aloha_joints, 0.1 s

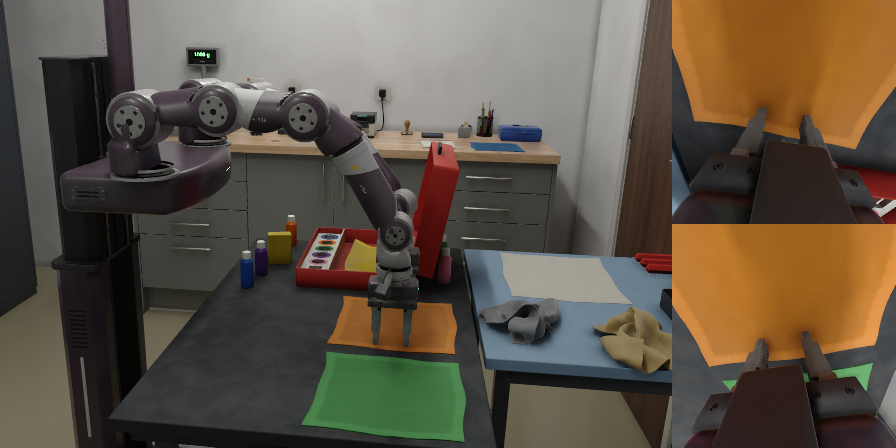R joints 1 82 -2 68 0 32 -90, 550 -195 14, -1 0 -100, 100 -1 -1, 49. L joints -21 89 -3 51 0 42 -70, 557 -1 14, 1 0 -100, -100 1 -1, 49. Torso joints 811. Base. Camera 569 -1372 586, -11 95 -28, 99 12 1
[-0.366, 1.553, -0.047, 0.885, -0.002, 0.740, -1.214, 0.52, 0.013, 1.427, -0.029, 1.191, 0.001, 0.557, -1.570, 0.52, 0.811, 0.000, 0.000, 0.000]

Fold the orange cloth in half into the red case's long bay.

[-0.366, 1.559, -0.046, 0.881, -0.002, 0.739, -1.214, 0.41, 0.012, 1.435, -0.030, 1.183, 0.001, 0.559, -1.569, 0.41, 0.810, 0.000, 0.000, 0.000]
